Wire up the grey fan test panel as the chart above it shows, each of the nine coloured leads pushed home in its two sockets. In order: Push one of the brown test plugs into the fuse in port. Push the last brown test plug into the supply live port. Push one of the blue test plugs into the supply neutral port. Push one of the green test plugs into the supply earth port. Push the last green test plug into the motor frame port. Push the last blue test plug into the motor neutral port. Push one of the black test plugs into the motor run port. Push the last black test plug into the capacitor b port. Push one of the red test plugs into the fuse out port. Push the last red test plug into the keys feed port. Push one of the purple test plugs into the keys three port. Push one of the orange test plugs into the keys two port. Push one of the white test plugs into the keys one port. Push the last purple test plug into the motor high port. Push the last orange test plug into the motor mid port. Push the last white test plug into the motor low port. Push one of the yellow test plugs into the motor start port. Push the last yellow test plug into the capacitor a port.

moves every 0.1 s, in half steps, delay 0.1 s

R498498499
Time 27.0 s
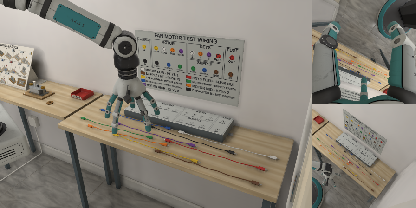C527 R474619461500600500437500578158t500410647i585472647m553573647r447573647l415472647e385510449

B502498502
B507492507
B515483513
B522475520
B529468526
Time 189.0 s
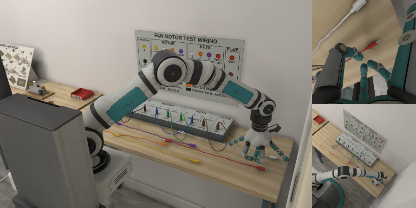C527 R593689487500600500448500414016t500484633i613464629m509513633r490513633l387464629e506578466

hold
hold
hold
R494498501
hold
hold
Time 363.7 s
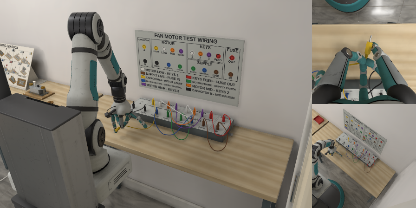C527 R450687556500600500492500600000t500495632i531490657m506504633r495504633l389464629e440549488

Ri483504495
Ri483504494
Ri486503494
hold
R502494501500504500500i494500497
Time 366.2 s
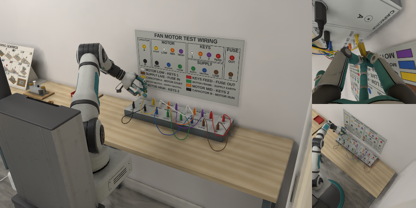C527 R479672623581559504551428547000t500497631i509497650m506505634r495505634l389464629e432590528

R506518499
hold
hold
hold
Ri501498500
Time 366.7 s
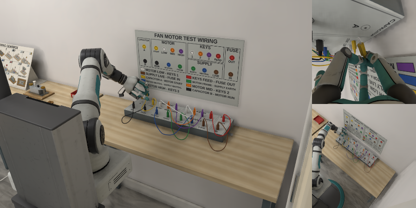C527 R479675623581559505550427547000t500497631i509497650m506505634r495505634l389464629e432591529

Ri507497501
Ri507498501
Ri507498501
Ri507499500
Ri507498500
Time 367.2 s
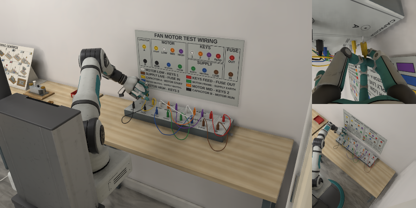C527 R479675623581559505550427547000t500497631i518494650m506505634r495505634l389464629e432591529

Ri507498500
Ri507497500
Ri507497500
Ri507498499
Ri507498499
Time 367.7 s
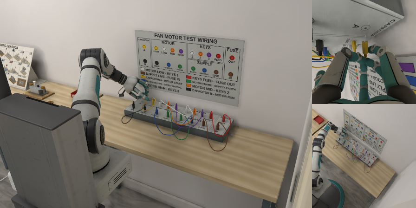C527 R479675623581559505550427547000t500495633i528491650m506505634r496505634l389464629e432591529

Ri504499499
Ri500500498
R499498497i498500498
R493500500
R490502500
R490504500
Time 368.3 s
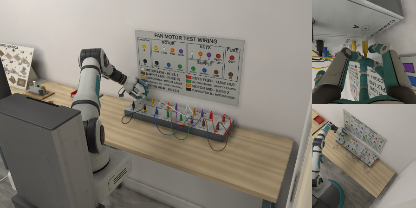C527 R478675623581559505550427547000t500495633i529490647m506504634r495505634l389464629e431592529

R494506501
R498506499
R501504498
R501502498
R499502497
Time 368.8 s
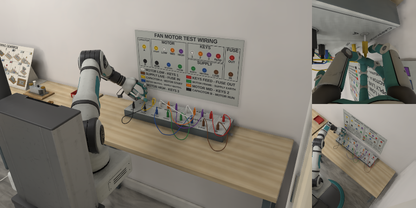C527 R477677624581559505550427547000t500495633i529490647m506504634r495505634l389464629e431593530

R501500496
hold
hold
hold
hold
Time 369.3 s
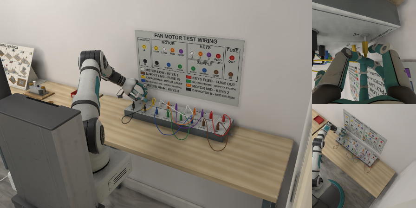C527 R477677624581559505550427547000t500495633i529490647m506504634r495505634l389464629e431593530

hold
R498494499
R497490498
R497490498
hold
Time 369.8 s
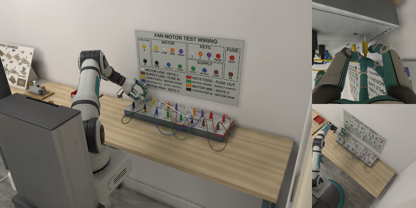C527 R477676624581559505550427547000t500495633i529490647m506504634r495505634l389464629e431593530

hold
hold
R503498495
R505498496
R504498498
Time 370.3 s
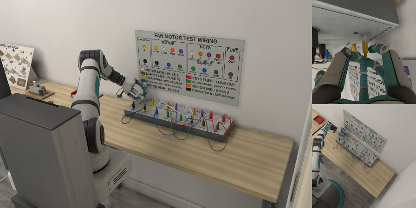C527 R477676624581559505550427547000t500495633i529490647m506504634r495505634l389464629e431593530

R502500497
R502502497
R501502498
R499502497
hold
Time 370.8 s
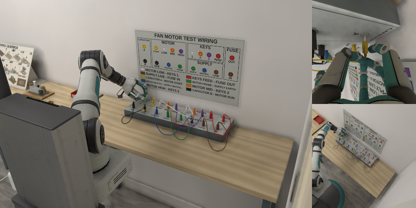C527 R477677624581559505550427547000t500495633i529490647m506504634r495505634l389464629e431593530

hold
hold
hold
hold
R499492497
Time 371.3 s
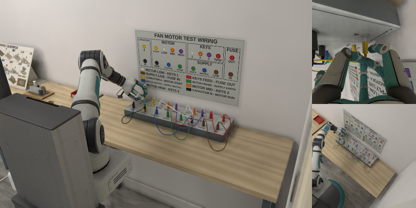C527 R477677624581559505550427547000t500495633i529490647m506504634r495505634l389464629e431593530

R498488499
R498490499
hold
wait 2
R501498496
R501500496
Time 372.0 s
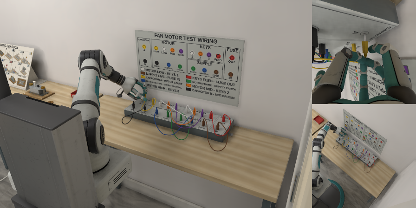C527 R477676624581559505550427547000t500495633i529490647m506504634r495505634l389464629e431593530

R499502497
R499502497
R501502498
hold
hold
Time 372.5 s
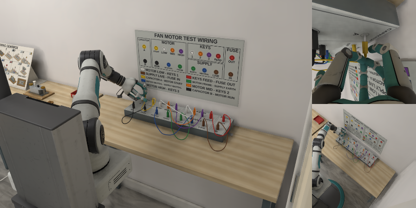C527 R477677624581559505550427547000t500495633i529490647m506504634r495505634l389464629e431593530

hold
R501494496
R501490496
R501490498
hold
hold
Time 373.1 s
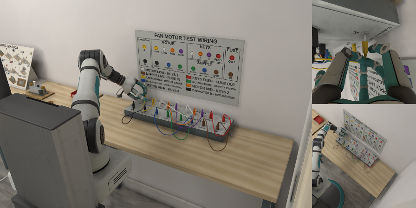C527 R477676624581559505550427547000t500495633i529490647m506504634r495505634l389464629e431593530

hold
R502498497
R503498495
R502500497
R501502498
R501504498
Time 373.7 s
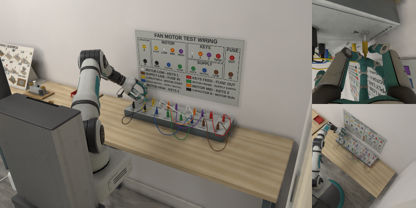C527 R477677624581559505550427547000t500495633i529490647m506504634r495505634l389464629e431593530

R502504497
hold
R499498497
hold
hold
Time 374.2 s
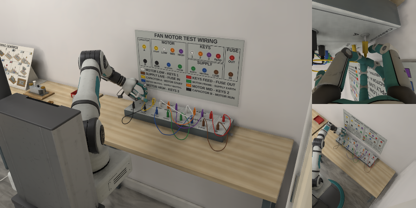C527 R477677624581559505550427547000t500495633i529490647m506504634r495505634l389464629e431593530

hold
hold
hold
R499492497
R498488496
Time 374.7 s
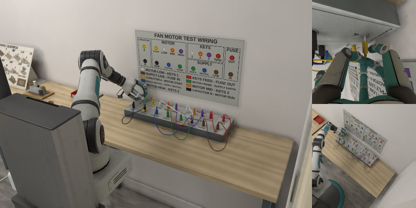C527 R477677624581559505550427547000t500495633i529490647m506504634r495505634l389464629e431593530

hold
R499496497
hold
hold
R501498498
R501500498
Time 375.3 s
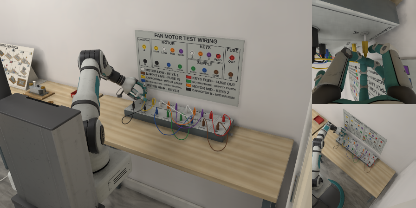C527 R477676624581559505550427547000t500495633i529490647m506504634r495505634l389464629e431593530

R502502497
R502504497
hold
hold
hold
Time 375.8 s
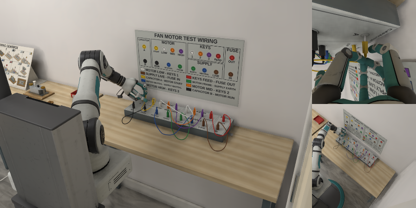C527 R477677624581559505550427547000t500495633i529490647m506504634r495505634l389464629e431593530

hold
hold
hold
hold
hold
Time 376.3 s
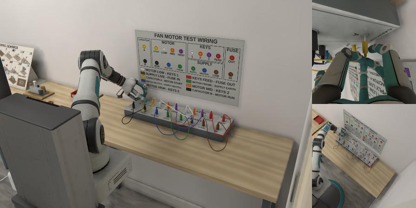C527 R477677624581559505550427547000t500495633i529490647m506504634r495505634l389464629e431593530

hold
hold
hold
R496496499
R489494502
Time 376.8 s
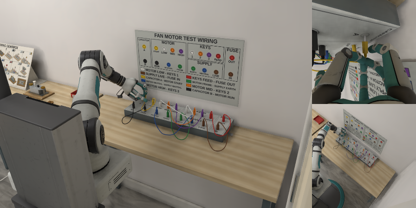C527 R477677624581559505550427547000t500495633i529490647m506504634r495505634l389464629e431593530

R486494503
R487496501
R487498501
R487498501
R492502502
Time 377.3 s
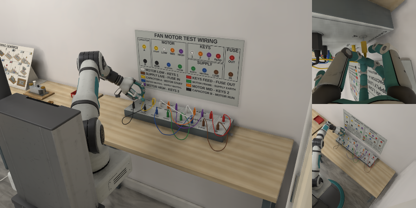C527 R473676625581559505550427547000t500495633i529490647m506504634r495505634l389464629e429595530

R498508499
R501514496
R502518494
R502518494
R502518494
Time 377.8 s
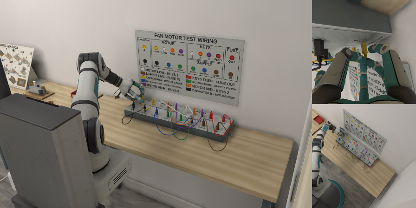C527 R472679625581558505550427546000t500495632i529490647m506505634r496505634l389464629e429596531

R503520495
R502520497
R503520495
R503516495
hold
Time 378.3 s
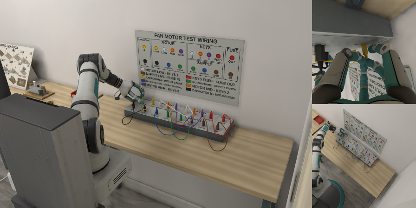C527 R472681625581558505550427546000t500496632i529490647m506505634r495506633l389464629e429597531

hold
hold
hold
hold
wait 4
R503508495t500494501i568478494m499502499r499501499l498499500
